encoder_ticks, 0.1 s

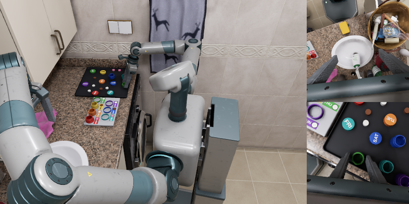R joints 86 97 -87 112 -86 69 -13, 466 -568 911, 30 16 -94, 47 -88 0, 50. L joints 152 35 -118 95 -41 100 -128, 476 216 1300, 0 0 -100, 0 100 0, 128. Torso joints 645. Base. Camera -9 654 1918, 17 -72 -67, -98 -22 -1
3029,3147,1054,3327,1074,2836,1901,50,3783,2447,709,3133,1582,3182,590,128,645,0,0,2048

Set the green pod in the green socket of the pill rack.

3029,3149,1053,3331,1070,2832,1903,35,3783,2447,709,3133,1582,3182,590,128,645,0,0,2048
